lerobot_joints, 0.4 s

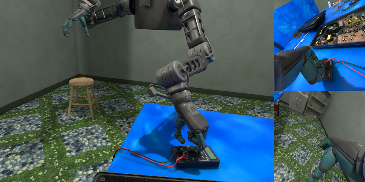R joints 61 42 -59 125 42 -98 67, 490 -116 323, 0 0 -100, 100 0 0, 96, tips 15 -12 123, 21 106 124, 4 106 125, -13 107 122. L joints 12 35 6 72 -3 -81 76, 479 645 46, 0 -1 -100, -3 -100 1, 8, tips 17 -30 106, 18 -64 108, 7 -43 74, -10 -40 66. Torso joints 362. Base. Camera 870 864 380, -60 -71 -36, -77 63 4
{"right_j1.pos": 60.9, "right_j2.pos": 41.9, "right_j3.pos": -59.3, "right_j4.pos": 125.4, "right_j5.pos": 41.8, "right_j6.pos": -97.8, "right_j7.pos": 66.5, "right_grip.pos": 100, "right_thumb_x.pos": 14.9, "right_thumb_y.pos": -12.0, "right_thumb_z.pos": 123.1, "right_index_x.pos": 21.1, "right_index_y.pos": 105.6, "right_index_z.pos": 124.2, "right_middle_x.pos": 3.9, "right_middle_y.pos": 106.3, "right_middle_z.pos": 125.3, "right_ring_x.pos": -12.5, "right_ring_y.pos": 106.7, "right_ring_z.pos": 121.6, "left_j1.pos": 12.0, "left_j2.pos": 34.7, "left_j3.pos": 6.3, "left_j4.pos": 72.4, "left_j5.pos": -3.2, "left_j6.pos": -80.7, "left_j7.pos": 76.0, "left_grip.pos": 8, "left_thumb_x.pos": 17.3, "left_thumb_y.pos": -30.4, "left_thumb_z.pos": 106.4, "left_index_x.pos": 17.6, "left_index_y.pos": -64.0, "left_index_z.pos": 107.8, "left_middle_x.pos": 6.6, "left_middle_y.pos": -42.9, "left_middle_z.pos": 74.0, "left_ring_x.pos": -9.9, "left_ring_y.pos": -40.4, "left_ring_z.pos": 66.3, "t1.pos": 362.1, "forward.pos": 0.0, "left.pos": 0.0, "turn_left.pos": 0.0}

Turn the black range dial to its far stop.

{"right_j1.pos": 60.9, "right_j2.pos": 41.8, "right_j3.pos": -59.3, "right_j4.pos": 125.4, "right_j5.pos": 41.7, "right_j6.pos": -97.8, "right_j7.pos": 66.6, "right_grip.pos": 100, "right_thumb_x.pos": 14.9, "right_thumb_y.pos": -12.0, "right_thumb_z.pos": 123.1, "right_index_x.pos": 21.1, "right_index_y.pos": 105.6, "right_index_z.pos": 124.3, "right_middle_x.pos": 3.9, "right_middle_y.pos": 106.3, "right_middle_z.pos": 125.3, "right_ring_x.pos": -12.6, "right_ring_y.pos": 106.7, "right_ring_z.pos": 121.6, "left_j1.pos": 3.7, "left_j2.pos": 38.9, "left_j3.pos": 9.0, "left_j4.pos": 77.4, "left_j5.pos": 6.1, "left_j6.pos": -69.9, "left_j7.pos": 62.1, "left_grip.pos": 8, "left_thumb_x.pos": 17.2, "left_thumb_y.pos": -30.3, "left_thumb_z.pos": 106.4, "left_index_x.pos": 17.4, "left_index_y.pos": -63.1, "left_index_z.pos": 108.1, "left_middle_x.pos": 6.5, "left_middle_y.pos": -43.7, "left_middle_z.pos": 74.0, "left_ring_x.pos": -9.9, "left_ring_y.pos": -39.8, "left_ring_z.pos": 66.4, "t1.pos": 362.1, "forward.pos": -0.2, "left.pos": 0.1, "turn_left.pos": 0.0}
